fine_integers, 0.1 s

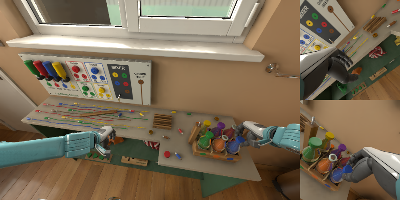R 428 -354 164, 0 0 -100, 100 -5 0, 28, tips 15 24 125, 22 67 125, 5 68 126. L 360 242 101, -1 0 -100, -100 0 1, 35, tips 15 -22 124, 21 -72 126, 4 -72 126. Base. Camera 127 12 640, 72 10 -69, 14 -99 0
42849,-35377,16403,22713,21669,-55,2818,1509,2428,12462,2150,6705,12534,464,6787,12551,36005,24218,10120,22227,-22120,-62,3522,1500,-2208,12438,2137,-7236,12556,413,-7225,12565,0,0,0

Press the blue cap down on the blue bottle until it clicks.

42848,-35377,16603,22713,21673,-59,2573,1499,2631,12448,2142,6729,12521,439,6665,12526,36005,24218,10111,22227,-22119,-63,3512,1503,-2164,12438,2134,-7230,12558,412,-7288,12559,6,26,0
